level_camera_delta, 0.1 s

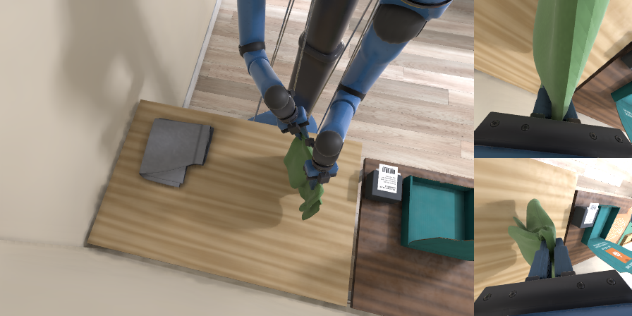R 219 983 430, 51 84 -19, 86 -49 13, 12. L 251 1003 252, 2 96 -29, 99 2 14, 12. Base. Camera 1280, -2 94 33, 100 2 0

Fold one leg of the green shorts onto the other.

R500500500500500500494 L500499500500500500498 B503493494
